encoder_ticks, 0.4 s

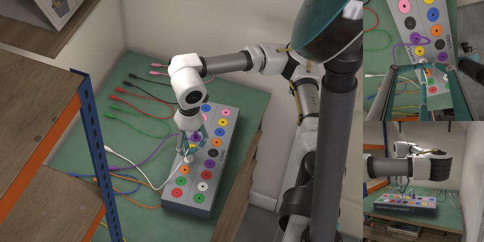R joints 97 71 -79 114 -86 100 84, 451 -297 103, 0 0 -100, -76 66 0, 1, tips 0 -7 200, 6 3 199, -7 4 200. Torso joints 243. Base. Camera 89 587 1486, 24 -56 -79, -92 -39 -1
3155,2857,1151,3345,1067,3184,3005,1,0,-7,200,6,3,199,-7,4,200,243,0,0,2048

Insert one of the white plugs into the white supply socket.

3134,2858,1143,3340,1050,3162,2997,4,0,5,195,-9,-5,193,8,-5,193,243,0,0,2048
